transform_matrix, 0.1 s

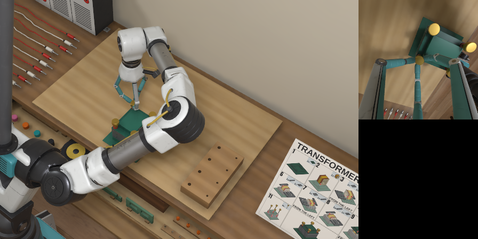R 522 -96 920, 0 0 -100, -100 10 0, 16, tips 0 -14 197, 19 10 199, -8 2 195. Base. Camera -334 -823 2343, 51 31 -80, 60 -80 6
matrix: -0.098 -0.995 0.002 0.522 -0.995 0.098 -0.004 -0.096 0.004 -0.002 -1.000 0.920; gripper: 0.016; thumb: 0.000 -0.014 0.197; index: 0.019 0.010 0.199; middle: -0.008 0.002 0.195
base: 0.000 0.000 0.000

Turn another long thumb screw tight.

matrix: -0.102 -0.995 0.002 0.520 -0.995 0.102 -0.002 -0.096 0.002 -0.002 -1.000 0.920; gripper: 0.000; thumb: 0.000 -0.015 0.197; index: 0.019 0.009 0.199; middle: -0.007 0.002 0.195
